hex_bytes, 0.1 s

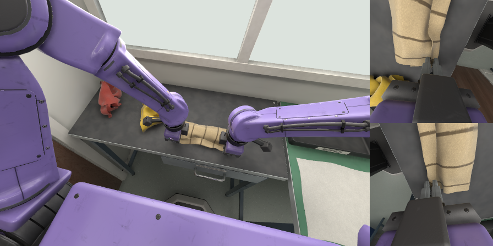R 160 544 219, 0 100 5, 22 -5 97, 8. L -32 543 269, 1 100 6, -22 6 -97, 9. Base. Head 12 58. Camera 1358, 0 85 53, 100 0 0

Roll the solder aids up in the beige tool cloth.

80180A7FF80B800800F188017EE801800800800F04800800800800800
